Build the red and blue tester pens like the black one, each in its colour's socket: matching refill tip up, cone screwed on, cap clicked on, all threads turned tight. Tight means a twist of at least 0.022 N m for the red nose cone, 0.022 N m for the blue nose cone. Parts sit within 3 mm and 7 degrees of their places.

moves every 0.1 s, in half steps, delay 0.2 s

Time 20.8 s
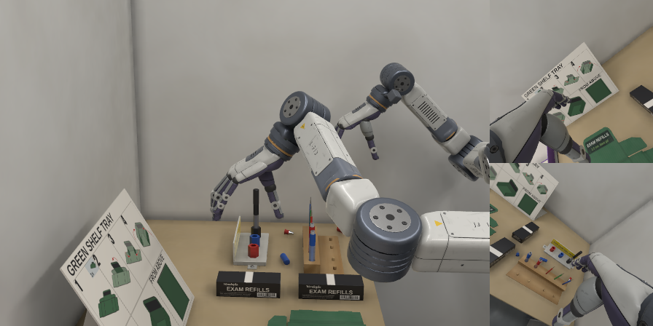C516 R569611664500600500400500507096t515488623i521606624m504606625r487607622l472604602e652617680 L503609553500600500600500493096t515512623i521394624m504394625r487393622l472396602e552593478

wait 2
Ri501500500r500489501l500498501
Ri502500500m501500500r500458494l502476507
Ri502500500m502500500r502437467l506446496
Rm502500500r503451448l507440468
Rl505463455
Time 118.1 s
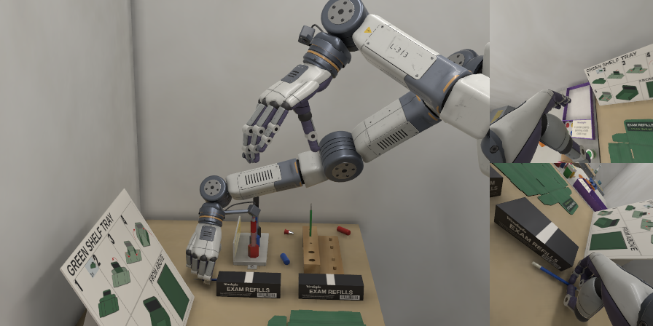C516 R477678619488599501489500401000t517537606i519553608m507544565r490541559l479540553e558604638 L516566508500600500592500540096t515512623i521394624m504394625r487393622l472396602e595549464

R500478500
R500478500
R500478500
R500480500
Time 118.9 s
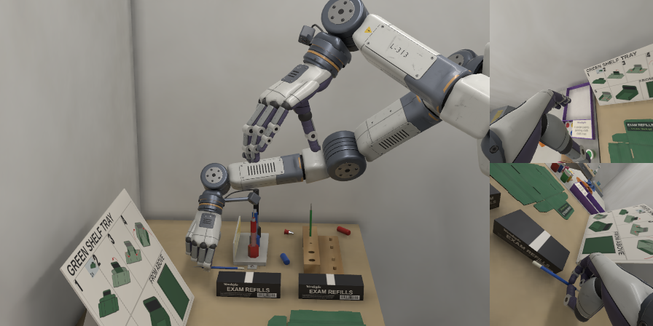C516 R477670619488599501489500401000t517537606i519553608m507544565r490542558l478541553e561605642 L516566508500600500592500540096t515512623i521394624m504394625r487393622l472396602e595549464

R500498500
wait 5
R500496500500504500500
R500490500500506500500
R500480500500512500500
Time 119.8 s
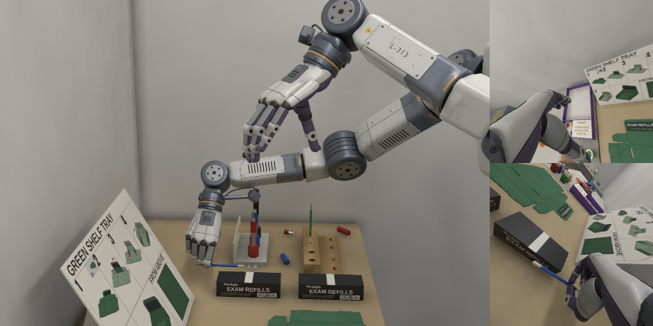C516 R477669619488599501489500401000t517537606i519553608m507544565r490542558l478541553e561605643 L516566508500600500592500540096t515512623i521394624m504394625r487393622l472396602e595549464

R502472499500520500500
R506470500500532500500
R514474497500542500500
R520482495500552500500
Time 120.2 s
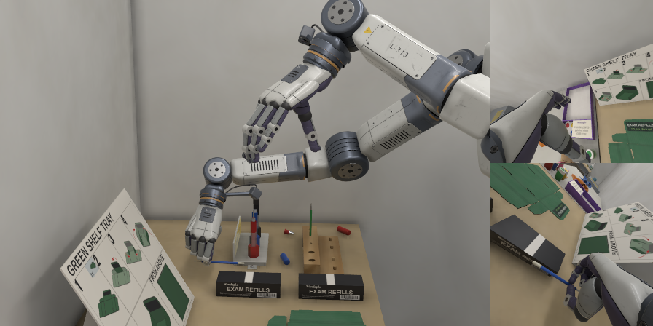C516 R477666619488599502482500402000t517537606i519553608m507544565r490542558l478541553e564607646 L516566508500600500592500540096t515512623i521394624m504394625r487393622l472396602e595549464

R524486496500560500500
R528490494498566501500
R528494494498570501500
R530498494498572501500
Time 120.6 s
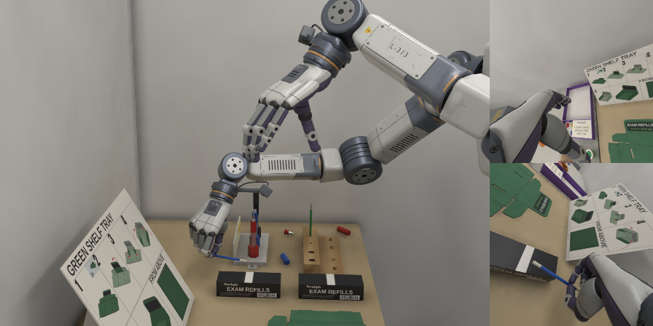C516 R481662619490599506452501412000t517537606i519553608m507544565r490542558l478541553e574612653 L516566508500600500592500540096t515512623i521394624m504394625r487393622l472396602e595549464

R528500494500572500500
R528504494500572500500
R528508494500572500500
R526510495500570500500
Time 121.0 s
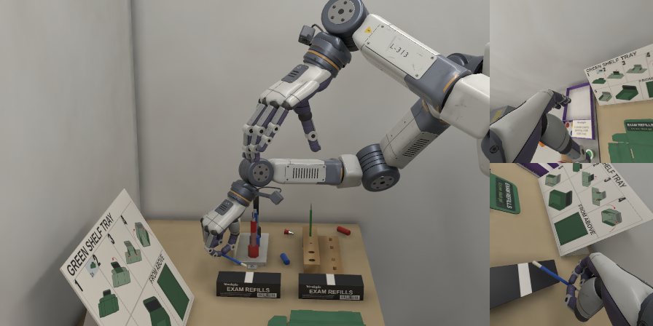C516 R486661618493599510419500442000t517537606i519553608m507544565r490542558l478541553e585618655 L516566508500600500592500540096t515512623i521394624m504394625r487393622l472396602e595549464

R524512496500566500500
R516516496500556500500
R510524499502546499500
R502528499502530499500
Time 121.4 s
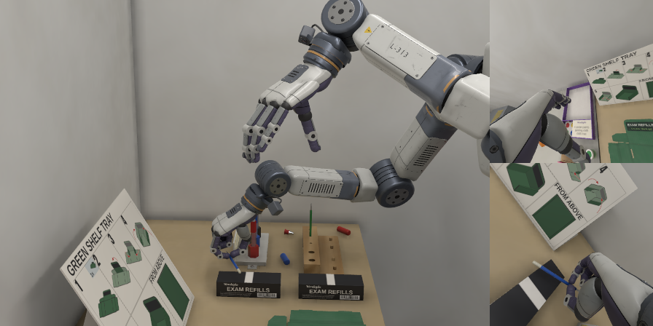C516 R491662617498599511401500483000t517537606i519553608m507544565r490542558l478541553e592625647 L516566508500600500592500540096t515512623i521394624m504394625r487393622l472396602e595549464

R502530499502516499500
R500526500500506500500
R500518500500502500500
hold
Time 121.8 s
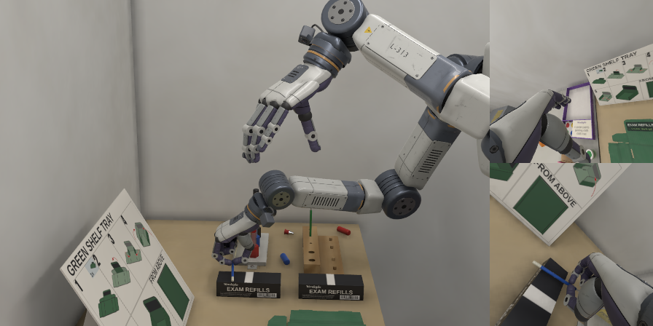C516 R492667617500599512400500506000t517537606i519553608m507544565r490542558l478541553e594629640 L516566508500600500592500540096t515512623i521394624m504394625r487393622l472396602e595549464

hold
R500502500
hold
hold
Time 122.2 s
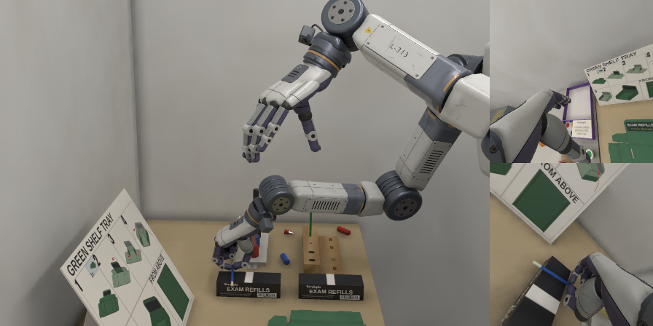C516 R492669617501599512400500507000t517537606i519553608m507544565r490542558l478541553e594630639 L516566508500600500592500540096t515512623i521394624m504394625r487393622l472396602e595549464

hold
Rt501503499
Rt500501499i500499499
Rt500499500i500501500
Rt500497500i500504500
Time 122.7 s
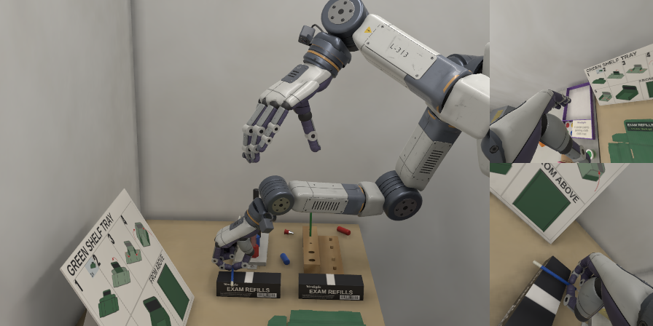C516 R493670617501599512400500506000t517536606i519553608m507544565r490542558l478541553e594630639 L516566508500600500592500540096t515512623i521394624m504394625r487393622l472396602e595549464

Rt500494500i500506500
Ri499509500m500499504r500500502l500499502
Rt500498500m500500506l500499504
Rm500499507r500499506
